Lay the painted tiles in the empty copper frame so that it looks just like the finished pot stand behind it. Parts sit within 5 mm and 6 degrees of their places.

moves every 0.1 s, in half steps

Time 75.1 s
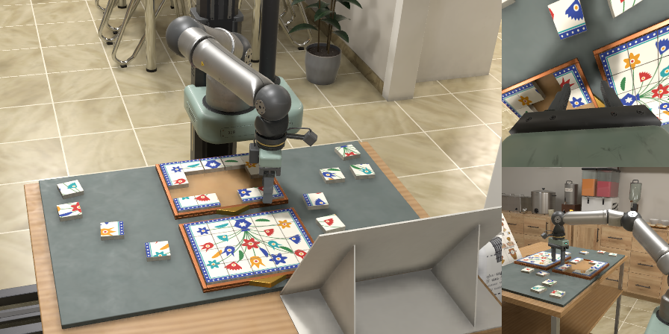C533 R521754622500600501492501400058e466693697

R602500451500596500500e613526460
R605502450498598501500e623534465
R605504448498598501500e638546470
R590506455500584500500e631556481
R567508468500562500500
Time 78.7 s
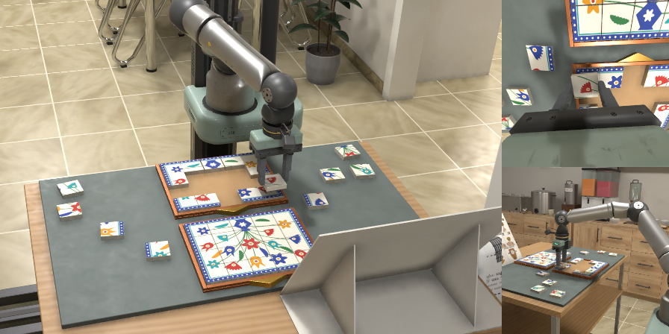C533 R519753636500600499406500466048e468681705

R404506583502506499500e422450580
R415510572502504499500e439462573
R433510558501504502500e455472558
R460508536
R480506516
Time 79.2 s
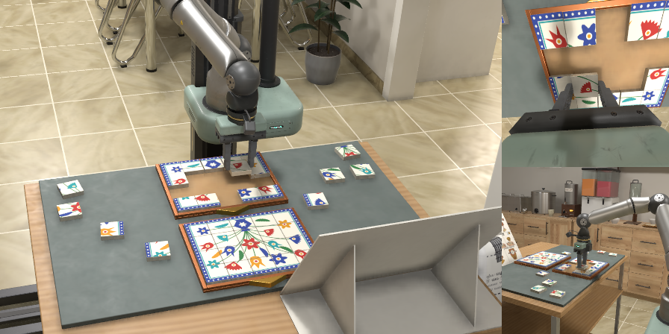C533 R501755651500600500405500469048e453671723

hold
R500500500
R500500500
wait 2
R500502500
R502506499
R502510499
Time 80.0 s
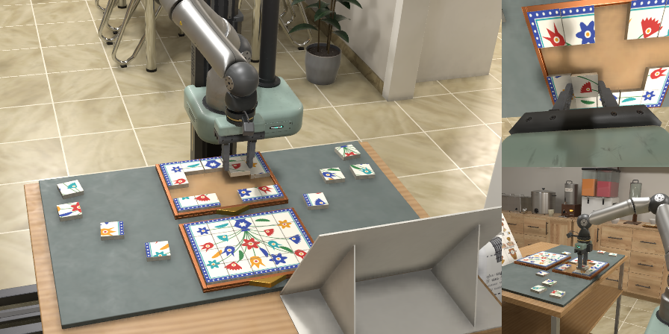C533 R501756651500600500405500469048e452671723

R500510500
R499510503
R499508504
R501506504
R501502502
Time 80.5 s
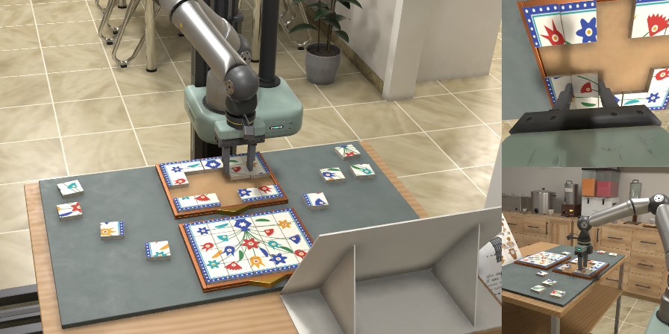C533 R501759652500600500405500469048e452671723

hold
hold
R500500500500500500510
hold
hold
